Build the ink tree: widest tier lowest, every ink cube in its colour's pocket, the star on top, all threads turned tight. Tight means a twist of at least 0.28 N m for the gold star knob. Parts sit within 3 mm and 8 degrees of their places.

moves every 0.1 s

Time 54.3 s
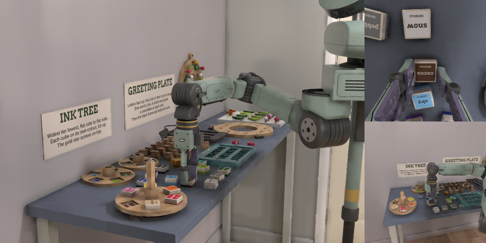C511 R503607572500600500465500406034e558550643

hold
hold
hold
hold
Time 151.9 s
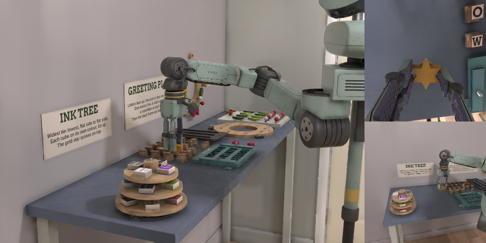C511 R493590605500600500554500584039e571545648

R492482454500480500500
R492483454500481500500
R492485455499481500500
R492485455499481500500
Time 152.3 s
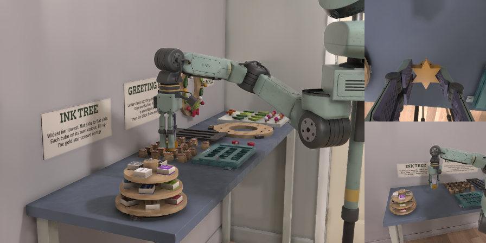C511 R490583586500600500528500596039e559540641

R492485454499481500500
R492486453500481500500
R492487454500480500500
R491487453500480500500
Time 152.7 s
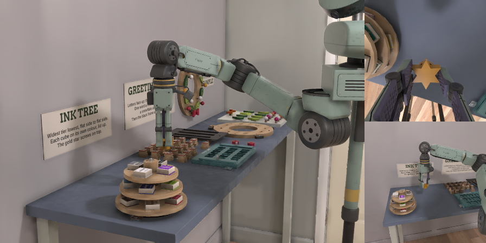C511 R486577567500600500500500600039e546538630

R492487453500481500500
R492488453499481501500
R492489452499480501500
R491489452500480500500
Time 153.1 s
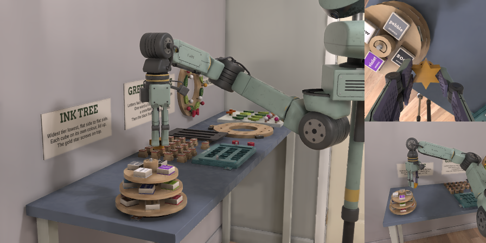C511 R483571547500600500472500596039e534536617

R492491455500483500500
R493494458500485501500
R495500468500489501500
R497506482
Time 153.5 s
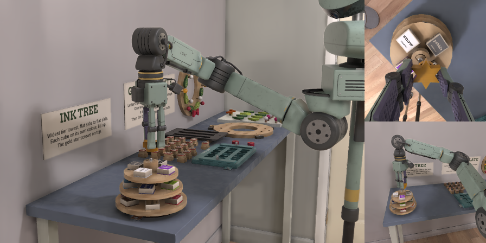C511 R480569530500600501451499587039e526535602

R499508494499499500500
R500505499
hold
hold
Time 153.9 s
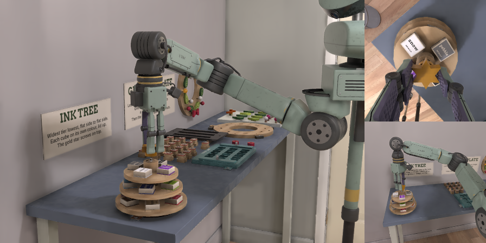C511 R480571528500600500451500587039e525536602

R500504500e502498502
R499507499499500500500
R500506499
R500504500
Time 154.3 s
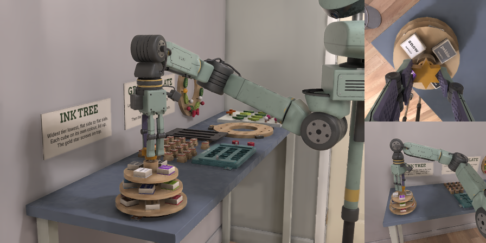C511 R480573528500600499451501587039e525536603

R500503500
hold
hold
R500501500500513500500
R499501500500527500500
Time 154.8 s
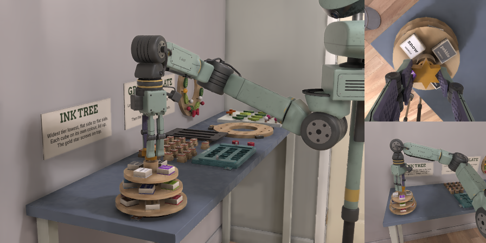C511 R480574528500600499456500590039e525536603

R499501500500540500500
R499501501500548500500
R499501501499552500500
R499501501500553500500e503496501
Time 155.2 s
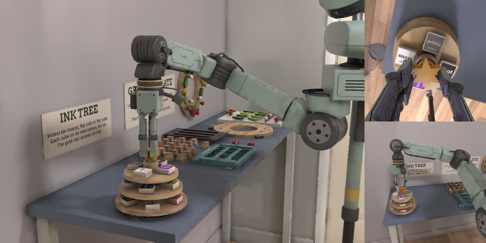C511 R479574528499600500520501598039e528531603

R499501501500553500500
R500501501500554500500e500501501
R500501501500554500500e499502501
R500501501500553500500
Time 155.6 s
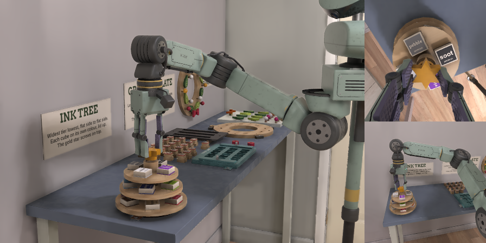C511 R479574528499600500583500556039e528531602

R500501501500552500500e500500500
R500501501500553500500
R500501501500554500500e499503501
R500501501500554500500e499503501
